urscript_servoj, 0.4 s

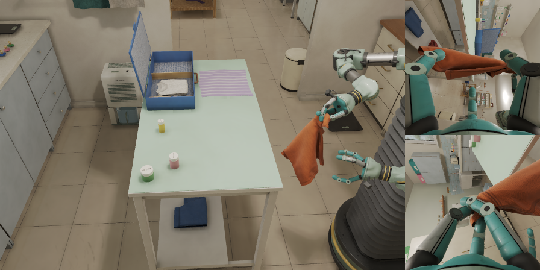R joints 71 37 -85 133 27 -87 -45, 552 -45 1053, 88 38 -27, -41 36 -84, 20, tips 0 11 140, 2 -18 141, 24 7 134. L joints 30 42 -80 125 -31 -60 -47, 468 54 894, 87 -48 -10, 32 40 86, 110, tips 0 63 147, 55 -32 147, -54 -31 147. Torso joints 377. Base. Camera 1054 952 1855, -2 -75 -66, -100 4 -1
servoj([1.2339, 0.6508, -1.4905, 2.3220, 0.4714, -1.5180, -0.7893]) # right
rq_move(219) # right
set_thumb([0.000, 0.011, 0.140]) # right
set_index([0.002, -0.018, 0.141]) # right
set_middle([0.024, 0.007, 0.134]) # right
servoj([0.5268, 0.7271, -1.3964, 2.1791, -0.5428, -1.0386, -0.8213]) # left
rq_move(58) # left
set_thumb([0.000, 0.063, 0.147]) # left
set_index([0.055, -0.032, 0.147]) # left
set_middle([-0.054, -0.031, 0.147]) # left
set_torso([0.377])
set_base([0.000, 0.000, 0.0000])

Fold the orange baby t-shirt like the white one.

servoj([1.3952, 0.6505, -1.4540, 2.2662, 0.6289, -1.4465, -0.8378]) # right
rq_move(161) # right
set_thumb([0.000, 0.026, 0.125]) # right
set_index([-0.034, -0.020, 0.111]) # right
set_middle([0.032, -0.019, 0.115]) # right
servoj([0.6431, 0.8605, -1.4052, 2.2002, -0.5497, -0.8162, -0.8054]) # left
rq_move(57) # left
set_index([0.056, -0.032, 0.146]) # left
